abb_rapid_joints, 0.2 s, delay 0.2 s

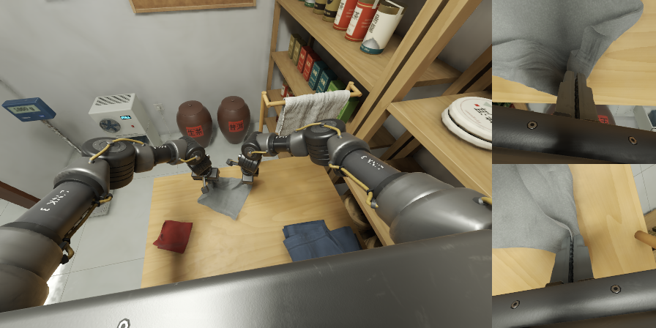R joints 67 6 -109 63 -53 -22 68, 571 -83 871, 23 2 -97, 95 -22 22, 2. L joints 69 6 -114 60 -49 -12 -48, 580 93 868, 17 -6 -98, 22 97 -2, 2. Torso joints 938. Base. Head -9 54. Camera 122 -11 1624, 58 -9 -81, -15 -99 0
T_ROB_R: MoveAbsJ [66.9,6.2,-108.6,63.2,-52.8,-21.8,68.4], vmax, fine, tool0;
T_ROB_R: g_MoveTo 2.2;
T_ROB_L: MoveAbsJ [69.0,6.2,-113.6,59.7,-48.9,-12.0,-47.9], vmax, fine, tool0;
T_ROB_L: g_MoveTo 2.1;
Set_torso [937.9];
Set_base [0.0,0.0,0.0];
Set_head [-8.5,54.4];

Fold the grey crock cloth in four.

T_ROB_R: MoveAbsJ [63.3,1.6,-110.5,47.3,-48.4,-15.5,60.3], vmax, fine, tool0;
T_ROB_R: g_MoveTo 2.7;
T_ROB_L: MoveAbsJ [65.4,1.1,-115.3,47.8,-45.2,-8.6,-52.3], vmax, fine, tool0;
T_ROB_L: g_MoveTo 5.4;
Set_base [0.1,0.0,0.0];
Set_head [-8.6,54.3];
